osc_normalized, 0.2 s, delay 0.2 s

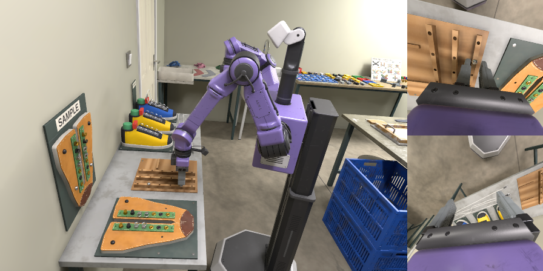R 325 -224 318, 0 0 -100, 0 100 0, 94. L 399 266 48, 0 0 -100, -28 96 0, 23. Base. Camera 141 1113 707, 19 -87 -45, -97 -25 8

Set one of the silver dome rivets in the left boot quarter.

[0.000, 0.000, 0.000, 0.000, 0.000, 0.000, -1.00, 0.000, -0.001, -0.019, 0.000, 0.000, 0.000, 0.51, 0.000, 0.000, 0.000]
